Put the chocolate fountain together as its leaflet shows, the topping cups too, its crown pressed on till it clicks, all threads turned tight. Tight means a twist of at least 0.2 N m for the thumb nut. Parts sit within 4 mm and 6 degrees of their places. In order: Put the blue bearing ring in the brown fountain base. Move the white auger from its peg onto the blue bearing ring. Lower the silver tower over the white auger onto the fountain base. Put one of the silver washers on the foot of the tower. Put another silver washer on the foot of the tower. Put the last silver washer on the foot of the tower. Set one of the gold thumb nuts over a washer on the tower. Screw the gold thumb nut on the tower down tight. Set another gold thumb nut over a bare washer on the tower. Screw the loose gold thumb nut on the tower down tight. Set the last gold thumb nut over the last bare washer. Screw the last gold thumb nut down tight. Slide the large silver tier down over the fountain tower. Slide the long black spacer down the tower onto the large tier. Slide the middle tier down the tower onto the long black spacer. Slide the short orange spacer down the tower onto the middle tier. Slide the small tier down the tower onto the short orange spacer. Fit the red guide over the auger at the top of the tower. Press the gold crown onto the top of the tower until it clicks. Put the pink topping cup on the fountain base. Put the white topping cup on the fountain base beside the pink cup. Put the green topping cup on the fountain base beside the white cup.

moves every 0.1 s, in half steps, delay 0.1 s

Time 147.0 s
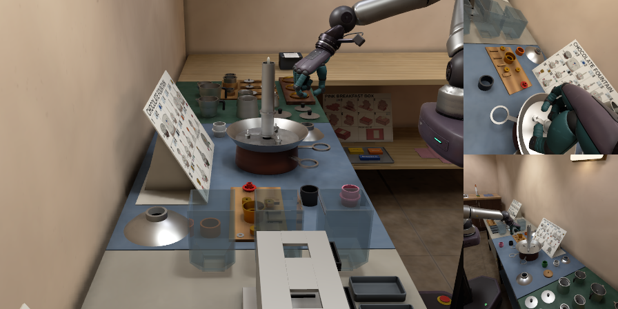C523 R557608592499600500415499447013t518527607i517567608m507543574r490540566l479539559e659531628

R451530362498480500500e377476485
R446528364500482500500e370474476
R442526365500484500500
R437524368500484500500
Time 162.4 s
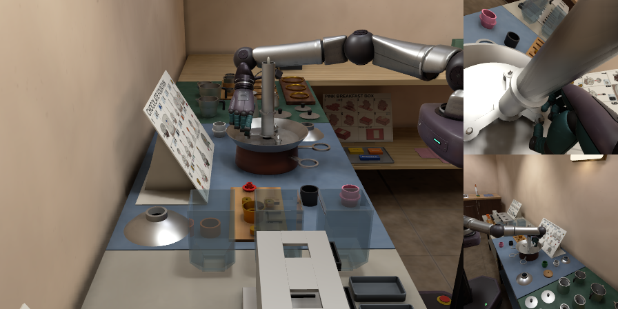C523 R514640614499600501491501400013t517527606i517566608m506543573r490540565l478540558e600577627

R470450498r500500501l501499501
R466456498
R474468497
R484480497
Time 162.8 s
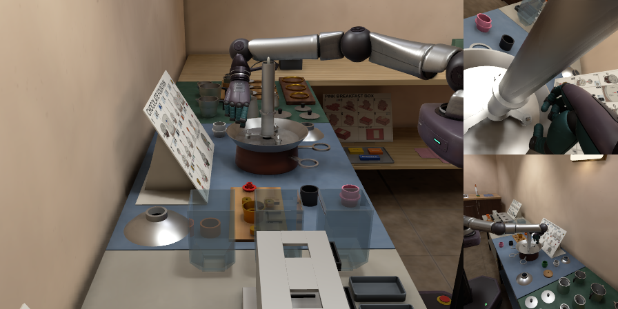C523 R510633614499600501490501400013t517527606i517567608m506543574r490540566l479539559e595574624

hold
hold
hold
hold
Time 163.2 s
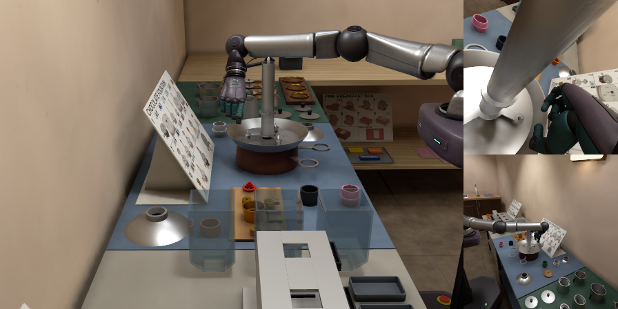C523 R508631614499600501491501400013t517527606i517567608m506543574r490540566l479539559e593573621

R502480498
R502460500
R502442498498500500500
R502440498
R502454498
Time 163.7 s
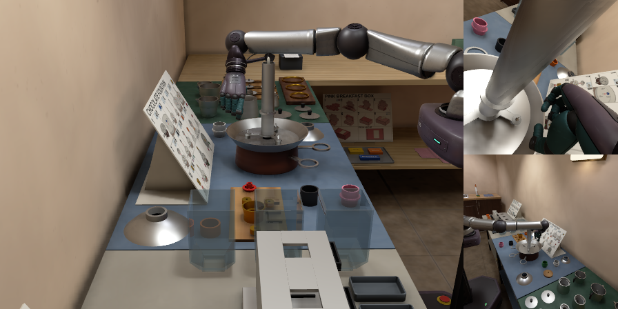C523 R508626614499600501491501400013t517527606i517566608m506543574r490540566l479539559e593571621

hold
hold
hold
hold
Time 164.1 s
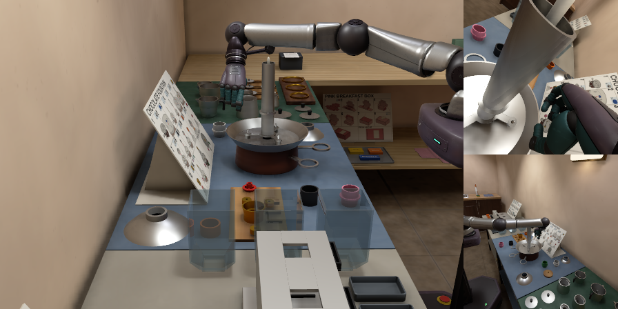C523 R508621614500600500491500400013t517527606i517566608m506543574r490540566l479539559e593569620

hold
Rt500497504i500504506m499500504
Rt500487514i500516515m499505522
Rt500474518i503530517m498527543
Rt499467512i506532509m500552544
